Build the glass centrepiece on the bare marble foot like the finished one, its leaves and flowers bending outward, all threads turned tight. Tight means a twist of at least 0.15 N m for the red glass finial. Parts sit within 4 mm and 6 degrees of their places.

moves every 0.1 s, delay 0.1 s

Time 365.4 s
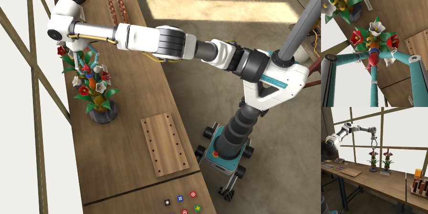C560 R427721423500600500578500438027t500480699i517510699m483509699e515651395

R503500501500516500500t500504499i495497499m507497498
R502500500499536500500t500510496i488492495m515492495
R502500500499552500500t500508497i490493496m513493496e490514496
R502500501499564500500t500510497i488493496m512493496
R503499501500568500500t500511496i485492494m513491495e489515496
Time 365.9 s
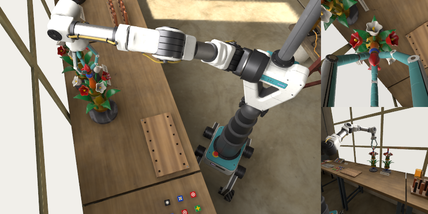C560 R427721423500600500558500419023t500482699i516508699m484509699e514653393

R502499500500569499500t500512496i483491493m515489494
R502499500500568500500t500514495i481490492m518488493
R502499501499568500500i480489492e490515498
R502499501499569500500t500509498i487493496m513492496
R502499501499569500500t500511497i485491494m514490495e490513500
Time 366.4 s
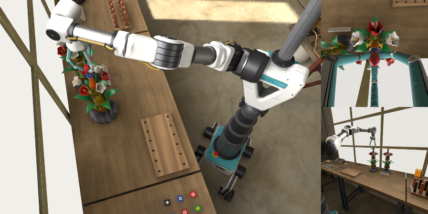C560 R427721423499600500463500407022t500483698i515508698m484509699e512658389

R502499501500569499500t500509497i487493495m512491495
R502499500500569500500t500511497i484491494m514490495e491513500
R503499501500569500500t500509497i486493495m512491495
R503499501499569500500t500510497i485492494m513491495
R503499501499569500500t500509497i486493495m512492496e490512502
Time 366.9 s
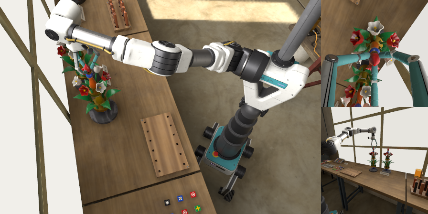C560 R427721423499600500402499482023t500482698i516508699m484509699e511662387

R502499501499569500500t500511497i484491494m514490495
R502499501499569500500t500513496i482490493m516489494
R503499501500569500500t500511497i484491494m514490495e491511503
R502499501499568500500t500513496i481490493m515489494
R503499501499568500500t500509498i486493495m511491496
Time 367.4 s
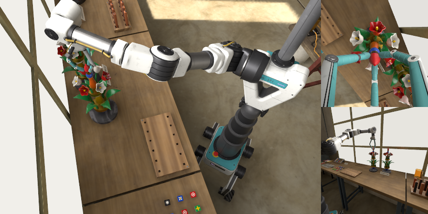C560 R427721423499600500433500574023t500482698i516508699m485509699e509667386

R502499501499569500500e492510503
R502499500500569499500t500510497i484492494m512491495
R502499500500569500500t501513496i482492493m514490494
R503499500500569500500t501511497i485493495m512491496e492509504
R502499500499569500500
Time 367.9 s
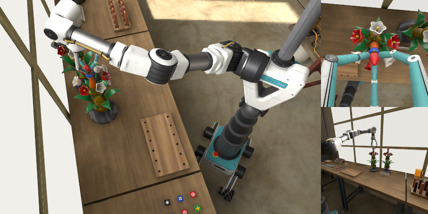C560 R427721423500600500517500599023t500482699i516508699m485509699e507670385

R502499501499569500500t501510497i486493495m511492496
R502499501499569500500t501511497i484492494m513490495e493508505
R502498500500569500500t501510497i486493495m511491496
R502499500500565500500t501511497i485492495m513491495
R502499501500546500500t501511497
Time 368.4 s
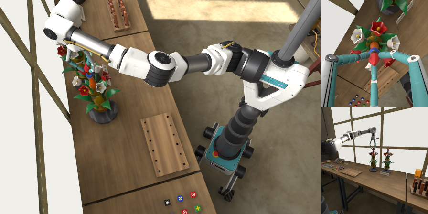C560 R427721423499600500596501529023t500482699i515508699m484508699e506672384

R502499500500525500500t501510497i487493495m512492496
Rt501510497
hold
hold
Rt501507498i490494496m509493497
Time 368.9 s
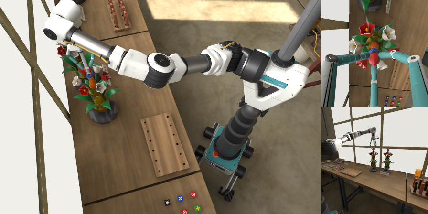C560 R427721423500600500599500488024t500481699i516508699m484509699e506674384

Rt500502499i496498499m503498499
Rt500499500i501500500m499500500
R502498501500496500500t500499500i501501500m499501500e497498507
R502498501500478500500t500498500i501501500m498501500e499497506
R502498501500458500500t500498500i502501500m498501500
R503499501500442501500t500495500i504502500m495503500
R502499501500436501500i505503500e498497506
R502499500501435501500
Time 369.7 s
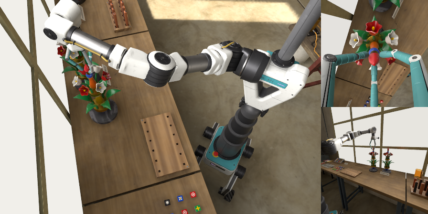C560 R427721423500600500597500526031t500478699i519510699m481511699e506673385

R502498500501434500500t500498501m499501500e500495506
R503498500501434500500
R502498500500434500500
R502499501500435500500i500501501e498495508
R502499501500435501500
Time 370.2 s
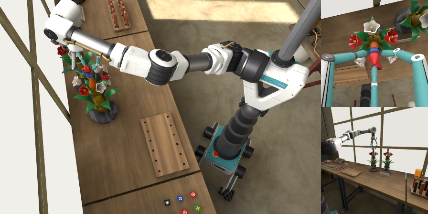C560 R427721423500600500533500594039t500474700i523512699m477513699e507670385

R502499500500434501500
R503498500500434501500e498495507
R502499500501434500500
R502499501501435500500e498494509
R502499501501434500500
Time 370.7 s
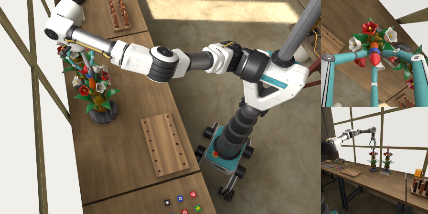C560 R427721423499600500442500581040t500474700i523513700m478513699e509667385

R502498501500434500500
R503498501500434500500e498494509
R502498501500435500500
R502499501500435501500e499492510
R502499500500434501500
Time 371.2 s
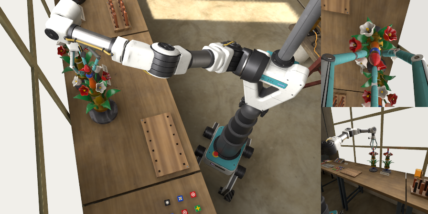C560 R427721423500600500400500498040t500474700i523513700m478513699e510663387

R502499500500434500500e500493511
R502498500501434500500
R502498500501434500500
R503498500501434501500e498494509
R502498500500435501500
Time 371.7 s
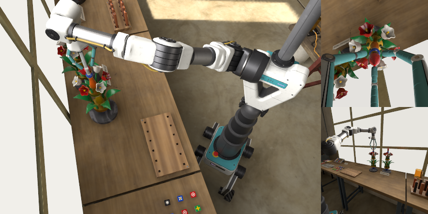C560 R427721423500600500445500417040t500474700i523513700m477513699e512659389

R503498500500435501500t500504500i497498500m502499500e500491512
R502498501500435500500t500509500i492495500m507496500
R502499501501434500500t500503499i497498499m503498499e499492513
R502499500501434501500t500508498i490494497m510494497
R502499500500438501500t500504500i497498500m503499500
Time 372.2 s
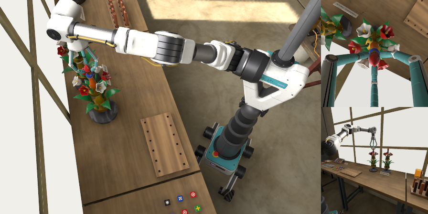C560 R427721423500600500537500407027t500480700i517510700m482510699e513654392

R503498500500456501500t500503501i501501501m499501501
Rt500503499i496497499m504499499
R502500500500500500500t500509496i488492495m513493495e495504505
R502501499500516500500t500515494i480488491m522489491e493507503
R502501500500536500500i481490492
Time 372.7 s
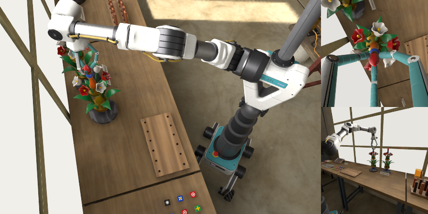C560 R427721424499600500581500442025t500482699i516509699m482509699e515651394

R502500500500552500500m519489493e490514496
R502500500500563500500i481492493
R502500500499568500500m518488493
R502500500499569500500e489517496
R502500500499569500500
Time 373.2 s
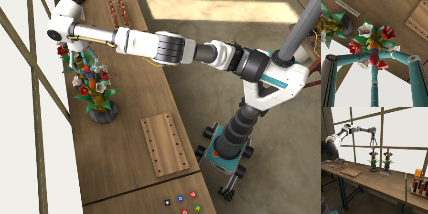C560 R427721423499600500523500403022t500483698i515508698m484509698e513655391

R502500501499569499500i480493493m518488493e490515499
R502500501499569499500
R502500501500569499500e490514500
R502500501500569500500
R502500501500569500500
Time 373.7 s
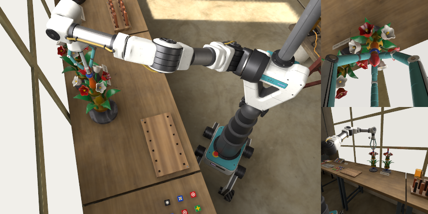C560 R427721423499600499437499422022t500483698i515509698m484509698e511660388

R502500501499569500500e491514501
R502500501499569500500
R502500502499569500500e491511503
R502500502500569500500
R502500502500569499500
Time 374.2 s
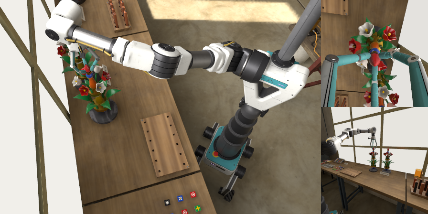C560 R427722423499600500402499521022t500483698i515509699m484509698e510665386

R502500502499569500500t500513496i480494493m518486492e491511503
R502500502499569500500
R503499502499569500500
R503500501500566500500e491510503
R503500501500547500500i478496493
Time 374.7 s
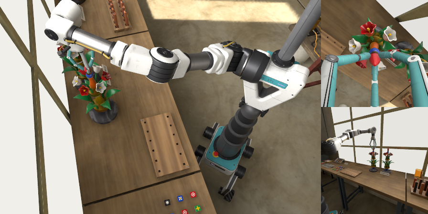C560 R427722423499600500466500594022t500483698i516508699m485510698e508668385

R503499501500525500500i478497493m516484493
hold
Ri477498493m515483493
hold
R503499501500503500500
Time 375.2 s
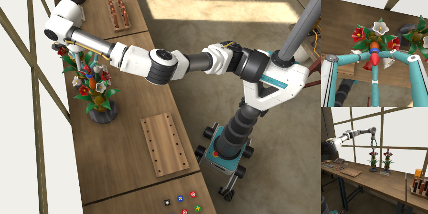C560 R427722423499600500506500600022t500483698i516507699m486510698e508669385

R503499501500513500500i477499493m515482493
R503500501500525500500
R502500501500534500500i476500493
R502499501499536500500e494505506
R502499501499527500500m514481493
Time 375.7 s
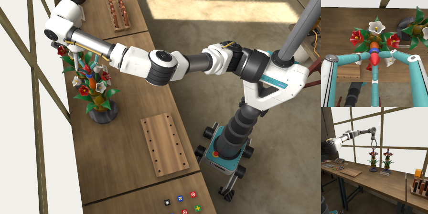C560 R427722423499600500528500596022t500483698i516509699m486510698e507671384

hold
hold
hold
Ri478496493m513481492
Rt500510497i484496496m511488495
Rt500503499i494499499m503495499
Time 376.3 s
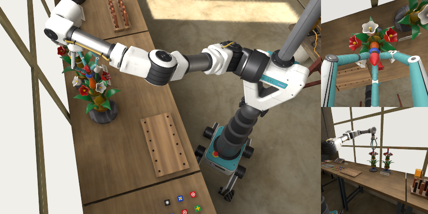C560 R427722423499600500549501587022t500483698i515510699m486510698e507671385

Rt500499500i500501500m499500500
R502500501t500499500i501501500m499500500
Rt500499500i501502500m498500500
Rt500498500i501502500m498501500
Rt500494500i505503500m494502500
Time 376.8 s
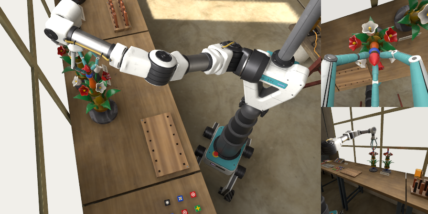C560 R427722423499600500549501587027t500480699i517511699m484511698e507671385

Rt500491501i507503500m492503501
Rt500493501
Ri504501500m496501501
R502496500
R502485500m499500500
